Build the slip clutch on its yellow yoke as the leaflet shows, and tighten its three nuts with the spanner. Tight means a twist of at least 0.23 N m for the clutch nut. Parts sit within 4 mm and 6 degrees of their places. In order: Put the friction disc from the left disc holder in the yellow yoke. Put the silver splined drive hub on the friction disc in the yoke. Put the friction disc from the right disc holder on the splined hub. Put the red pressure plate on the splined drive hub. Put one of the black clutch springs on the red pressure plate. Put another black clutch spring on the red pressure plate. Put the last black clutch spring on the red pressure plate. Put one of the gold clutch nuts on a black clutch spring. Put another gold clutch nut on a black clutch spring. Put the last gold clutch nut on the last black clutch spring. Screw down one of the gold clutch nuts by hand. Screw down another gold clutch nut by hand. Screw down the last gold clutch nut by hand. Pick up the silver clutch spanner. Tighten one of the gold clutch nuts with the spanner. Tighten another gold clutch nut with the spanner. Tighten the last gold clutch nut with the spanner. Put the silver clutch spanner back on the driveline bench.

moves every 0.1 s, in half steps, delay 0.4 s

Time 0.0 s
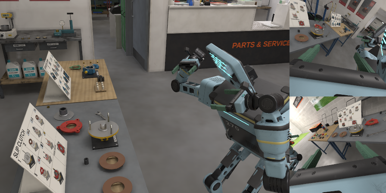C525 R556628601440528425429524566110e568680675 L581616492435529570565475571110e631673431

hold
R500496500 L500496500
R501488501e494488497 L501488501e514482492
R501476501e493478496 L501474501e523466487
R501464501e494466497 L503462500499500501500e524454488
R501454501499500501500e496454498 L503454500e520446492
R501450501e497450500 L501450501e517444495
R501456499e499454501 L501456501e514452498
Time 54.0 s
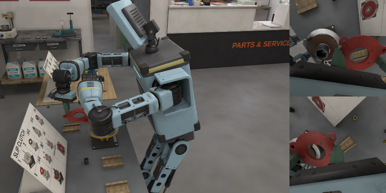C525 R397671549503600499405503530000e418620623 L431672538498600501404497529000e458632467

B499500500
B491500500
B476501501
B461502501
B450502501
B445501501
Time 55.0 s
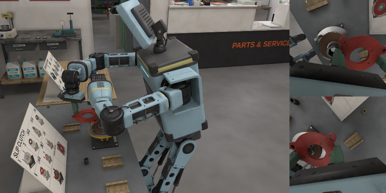C525 R415671552503600499405503530000e439621627 L449672541498600501404498528000e479632471

hold
hold
hold
hold
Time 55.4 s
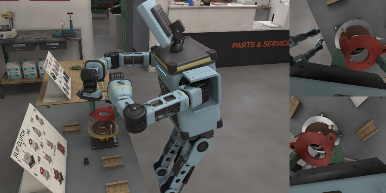C525 R432671555502600499404503529000e452621629 L466672545497600501404497528000e493632473

hold
hold
hold
hold
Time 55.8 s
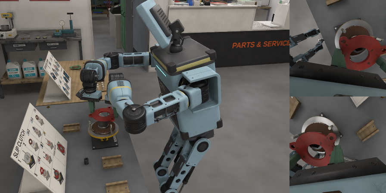C525 R430672555503600499404503529000e451621629 L464672544498600501404498528000e492632473

hold
hold
hold
hold
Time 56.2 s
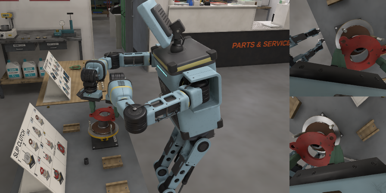C525 R431672555503600499404503529000e451621629 L465672544498600501404498528000e492632473

R512498481 L483492491501498504500
R509498469496498493500 L479492478
R508500462 L478494471501498504500
R508502462495498491500 L480496473501498504500
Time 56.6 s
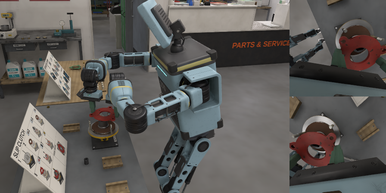C525 R431671555503600499404503529000e452621629 L465672545498600501404498528000e492632473

R511506473 L482500484
R513510485 L486506497
R516514491 L487510504
R517514492 L487510504
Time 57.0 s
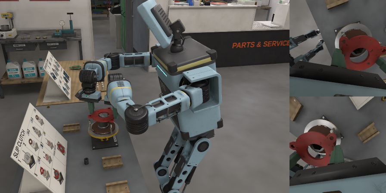C525 R429672550504600498404504529000e452621624 L463672540499600501404499528000e494631470

L489504502
hold
hold
R517498492
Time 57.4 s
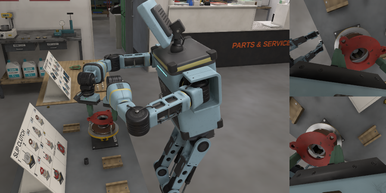C525 R429675549505600497404505529000e452623623 L463675538499600500404499528000e495633469

R517502492 L487498504
R516518491 L487514504
R516534491 L489530502
R519544491 L489538502
R517542492 L489538502500500506500
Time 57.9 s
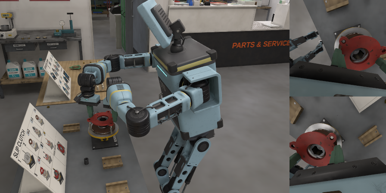C525 R429676549505600497404505529000e452623623 L463676538499600500404499528000e495633469

R517528492 L487526504
R517512492 L487510504
R517504492
hold
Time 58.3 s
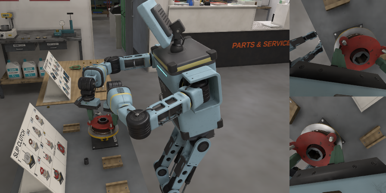C525 R429683549505600497404505529000e453628623 L463683538500600500404499528000e496638469

hold
hold
R506498495 L499494499
R497494497 L507490496503498506500
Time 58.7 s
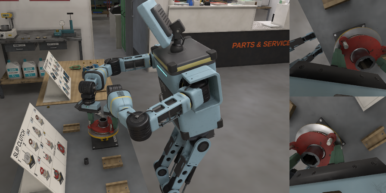C525 R429686549505600497404505529000e453629623 L463686538500600500404500528000e496639470

R492474500 L510472496
R491452505500502500540 L510450493500502503540
R496432534500514506540 L516426479494512508540
R500420564501528513540 L518414458490524515537e511426462
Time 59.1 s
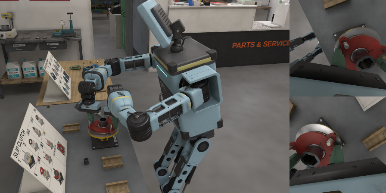C525 R429686549506600496404507528000e453629622 L463686538498600500404498528000e497639469

R500422588501538516532 L496434426485534519500e530420444
R503436599500542517500 L466468400481536521500e549450438
R501444606497546520500 L444502388477538519500
R501452606495548521500 L434530398475540518500
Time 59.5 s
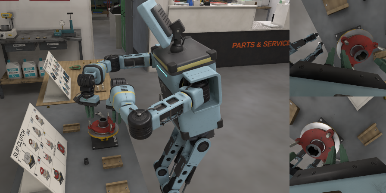C525 R427675553503600496406504535021e452624626 L466674535493600498406494534026e497634466

R501460612494548520500 L429552410474540519500
R501462615492548521500 L427564423473538520500
R502466616489550521500 L428578436473536518500
R502470616488548522500 L432586448473532515500e500528503
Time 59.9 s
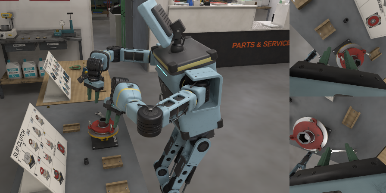C525 R428660577485599496426491566046e453615654 L456670511475596487423488563042e508623452

R502474616485546522500 L444578467476524512500
R502478616484544521500 L459562483483518508500
R504482618482540519500e589504603 L475540494491512505500
R504486615484536518500e595500592 L486524497496506504500
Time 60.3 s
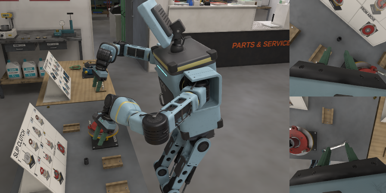C525 R429654599470595497452488587046e460613672 L443684498460589479441493581042e512628449

R504492595488528514500
R504498571490520510500 L499504501
R500500544494512505500
R499500525497506503500
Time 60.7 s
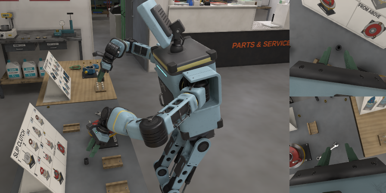C525 R429649628453588497487496599046e481614700 L434696494452584474452500588042e510633452

R500502511
R500500503500502500500
R500500500
hold
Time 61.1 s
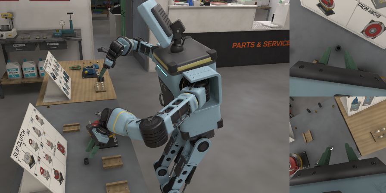C525 R430648638448586498497500600046e491615707 L434696494452584474452500588042e510633452

hold
hold
hold
hold
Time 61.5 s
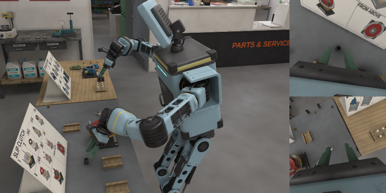C525 R430648639448586499498500600046e492615708 L434696494452584474452499588042e510633452

L490514495
L480530494
L479540492
L479540492
L487532495
L496520498
L500510500
L500508500
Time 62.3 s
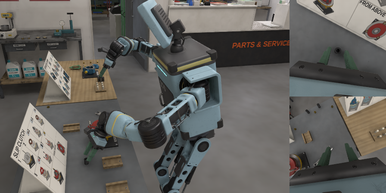C525 R430648639448586499498500600046e492615708 L430703492452584474452500588042e508637454

L500504500
hold
hold
L500500500500500500474
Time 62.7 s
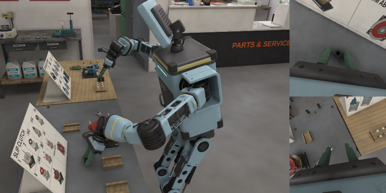C525 R430648639448586498498500600046e492615708 L429707492452584474452499588042e508638455

hold
hold
hold
hold
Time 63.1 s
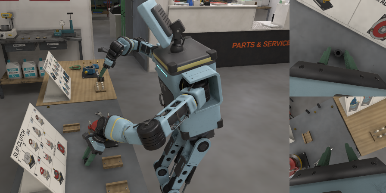C525 R430648639448586498498500600046e492615708 L429707492452584474452499588038e508639455

hold
L500500500500500500494
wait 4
L500488500
L501470504500502500500
L507436519501510499500e500462489
L513406534500520497500e500446486
L523396553500526497500e499446490
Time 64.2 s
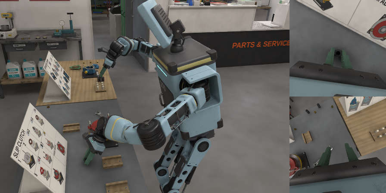C525 R430648639448586498498500600046e492615708 L429707492452584474452499588021e508639455

L529406569502530496500e496454496
L532416580502534496500e489458502
L536424590500534497500e483462511
L541436599500536497500e477470519
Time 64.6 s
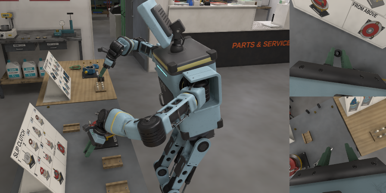C525 R430648639448585498498500600046e492615708 L431691498450584479461499592021e508629452

L542444603500536500500e472474526
L544460607501534501500e468480533
L543470610501534501500
L546484613501532501500
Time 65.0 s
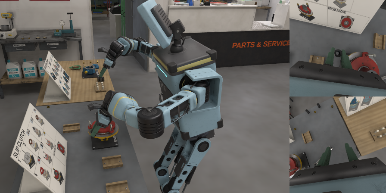C525 R430648639448586499498500600046e492615708 L439674516449585492485500599021e505621454

L548500609500530503500
L540508592501524504500
L529514569501516501500e473506542
L517514542501510501500
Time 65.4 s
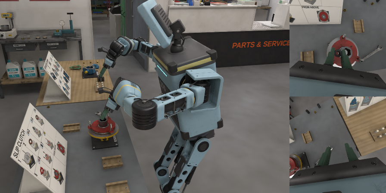C525 R430648639448586499498500600046e492615708 L449666539448585506511500599021e497618463

L509510521
L505504509500502500500
hold
L500500500
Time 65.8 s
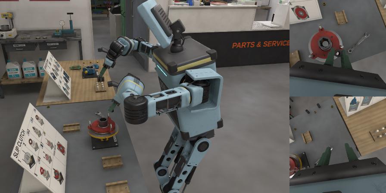C525 R430648639448586499498500600046e492615708 L456667556448584514525500597021e492619472

hold
hold
hold
hold
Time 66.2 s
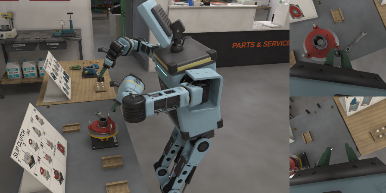C525 R430648639448586498498500600046e492615708 L457669559448584515528500596021e490620474

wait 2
L491500503
L483500505
L473502506
L469504508
L471504508
L480506505
L489508502
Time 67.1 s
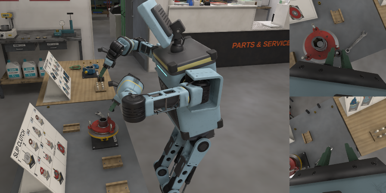C525 R430648639448586499498500600046e492615708 L454669559448584515528500596021e490620475

L496512501
L500516500
L500520500
L500526500
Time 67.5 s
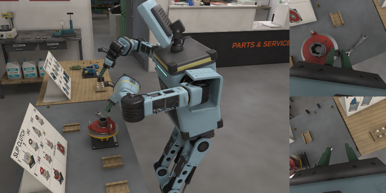C525 R430648639448586499498500600046e492615708 L449670561448584515528500596021e489621476

L500532500
L500534500e500514500
L500532500
L500524500
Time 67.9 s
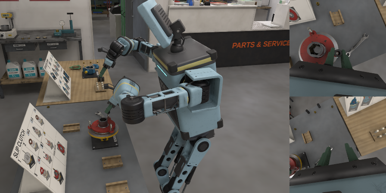C525 R430648639448586498498500600046e492615708 L449675561448584515528500596021e489624477

L501514499
hold
L500502500
hold
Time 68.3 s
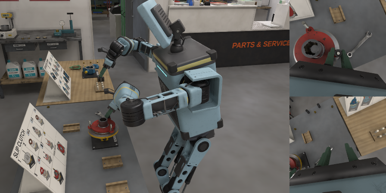C525 R430648639448586498498500600046e492615708 L449681561448584515528500596021e489627477

hold
R482516481500498500497 L500500500500500500515
R462532459500496503500 L500496500
R445548442500494503500 L500482500
R434556430498494504500 L500460497
